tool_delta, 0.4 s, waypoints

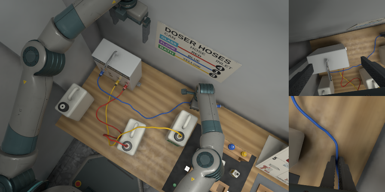R 274 1187 247, 0 100 -1, 33 1 94, 9. L -52 737 442, 0 100 0, 82 0 -57, 128. Camera 2000, 0 97 24, 100 0 0

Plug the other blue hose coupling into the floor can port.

R428485501500500500501 L500500500500500500500
